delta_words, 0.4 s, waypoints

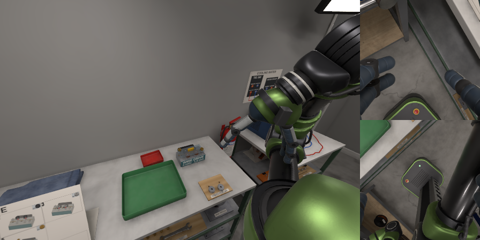R 187 225 254, -4 100 7, 97 6 -23, 126, tips 0 -75 146, 12 74 147, -12 74 147. L -539 678 -42, -41 90 15, 24 -6 97, 59, tips 0 39 145, 12 -38 147, -12 -38 147. Base. Head -32 29. Camera 1651, 0 49 87, 100 0 0

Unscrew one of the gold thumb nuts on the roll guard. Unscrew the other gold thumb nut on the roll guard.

R left 3 up 1 near 2 tipaway 0 L left 2 near 2 open 1t500500500i500500500m500500500 B505478494
